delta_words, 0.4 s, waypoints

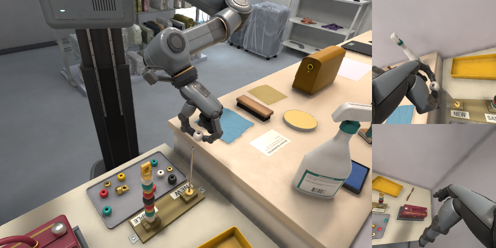R -323 55 360, 0 100 0, 24 0 -97, 96, tips 17 -13 122, 29 106 123, 6 107 125, -18 107 121. L 49 372 428, -6 99 -13, -93 0 38, 9, tips 18 -28 107, 25 -63 109, 6 -44 64, -14 -42 57. Base. Camera 606, 3 61 79, 100 -4 0

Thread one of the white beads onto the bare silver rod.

R right 0 L left 3 down 2 near 3 tipaway 0 close 9t501496498i499506497m500500500r500501500 B500500500
